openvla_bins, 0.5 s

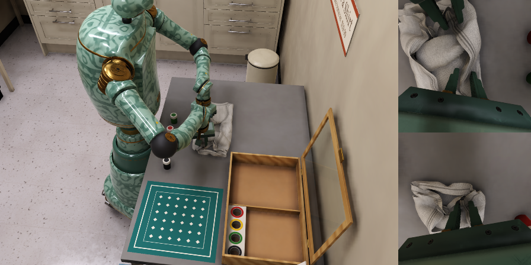R 16 47 1666, 6 56 82, -99 12 -1, 20. L 24 -30 1747, 4 83 56, -86 -26 44, 26. Base. Camera 1261, -1 -69 -72

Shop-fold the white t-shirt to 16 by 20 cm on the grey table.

128 128 128 128 128 128 29 128 128 128 128 128 128 39 128 128 128
